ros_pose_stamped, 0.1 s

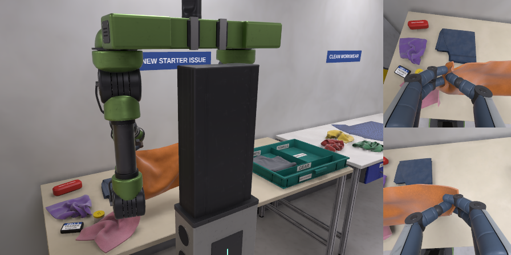R 446 -248 340, 59 -1 -81, -1 -100 0, 0, tips 0 0 139, 12 1 143, -12 8 146. L 450 87 341, 59 -1 -81, -1 -100 0, 0, tips 0 6 141, 12 -7 144, -12 -9 145. Base. Camera -744 480 815, 82 -50 -28, -52 -85 0
right_pose: {position: {x: 0.4464, y: -0.2481, z: 0.3405}, orientation: {x: 0.951, y: -0.005, z: 0.308, w: 0.003}}
right_gripper: {position: 0.0000}
right_thumb: {thumb_x: 0.0000, thumb_y: -0.0001, thumb_z: 0.1389}
right_index: {index_x: 0.0115, index_y: 0.0006, index_z: 0.1426}
right_middle: {middle_x: -0.0115, middle_y: 0.0082, middle_z: 0.1456}
left_pose: {position: {x: 0.4499, y: 0.0868, z: 0.3412}, orientation: {x: 0.951, y: -0.004, z: 0.309, w: 0.003}}
left_gripper: {position: 0.0000}
left_thumb: {thumb_x: 0.0000, thumb_y: 0.0057, thumb_z: 0.1407}
left_index: {index_x: 0.0115, index_y: -0.0075, index_z: 0.1444}
left_middle: {middle_x: -0.0115, middle_y: -0.0090, middle_z: 0.1446}
base: {forward: 0.0000, left: 0.0000, turn_left: 0.000}

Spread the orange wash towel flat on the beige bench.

right_pose: {position: {x: 0.4454, y: -0.2513, z: 0.3402}, orientation: {x: 0.951, y: -0.005, z: 0.308, w: 0.001}}
right_thumb: {thumb_x: 0.0000, thumb_y: 0.0179, thumb_z: 0.1269}
right_index: {index_x: 0.0115, index_y: -0.0149, index_z: 0.1336}
right_middle: {middle_x: -0.0115, middle_y: -0.0152, middle_z: 0.1333}
left_pose: {position: {x: 0.4488, y: 0.0835, z: 0.3419}, orientation: {x: 0.951, y: -0.004, z: 0.309, w: 0.001}}
left_thumb: {thumb_x: 0.0000, thumb_y: -0.0158, thumb_z: 0.1274}
left_index: {index_x: 0.0115, index_y: 0.0121, index_z: 0.1339}
left_middle: {middle_x: -0.0115, middle_y: 0.0124, middle_z: 0.1337}
base: {forward: -0.0097, left: -0.0456, turn_left: -0.002}
